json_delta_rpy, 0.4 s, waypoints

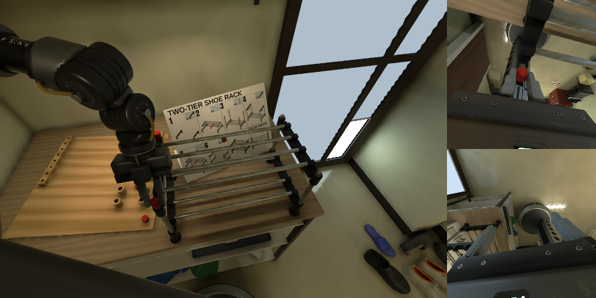R 382 -420 394, 0 0 -100, -84 -54 0, 110. L 298 221 276, -37 -17 -91, 42 -91 0, 22. Head 13 49. Camera 126 17 706, 64 14 -76, 22 -98 0

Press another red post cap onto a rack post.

{"right": {"position": {"x": 0.1, "y": -0.1, "z": 0.0}}, "left": {"position": {"x": 0.2, "y": -0.3, "z": -10.5}, "rotation": {"roll": 0.1, "pitch": -0.1, "yaw": 0.0}, "grip": 0.00}}
